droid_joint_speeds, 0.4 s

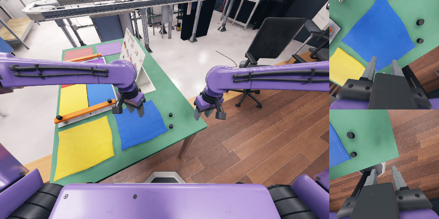R joints 153 36 35 125 -30 -74 58, 398 -172 130, -1 -1 -100, 29 -96 1, 44. L joints 141 37 50 119 -32 -83 60, 410 130 142, 0 0 -100, -43 -90 0, 44. Torso joints 654. Base. Head 0 54. Camera 123 0 560, 58 0 -81, 0 -100 0

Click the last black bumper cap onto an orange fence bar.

[-0.51, -0.57, 0.24, -0.55, 0.01, 0.18, 0.06, 0.53, 0.00, 0.00, 0.00, 0.00, 0.00, 0.00, 0.00, 0.53, 0.001, 0.000, 0.000, 0.000, 0.00, 0.00]
